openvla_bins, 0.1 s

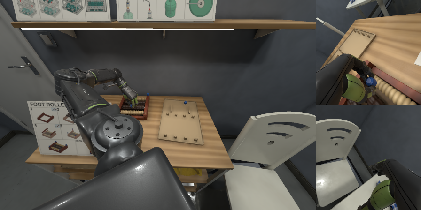R 471 195 112, 0 74 67, 88 -31 35, 96, tips 15 -12 123, 21 106 124, 4 106 125, -13 107 122, -28 104 102. L -182 2 736, 1 74 67, -86 -34 38, 14, tips 15 -31 124, 24 -61 126, 6 -59 125, -10 -42 56, -22 -41 51. Base. Head 62 42. Camera 601, 0 -74 -67

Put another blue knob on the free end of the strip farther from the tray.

128 128 128 128 128 128 255 128 128 128 128 128 128 128 128 128 128 128 128 128 128 128 111 131 125 128 136 135 0 128 128 128 128 128 128 128 128 128 128 128 128 128 128 128 128 128 128 128 128
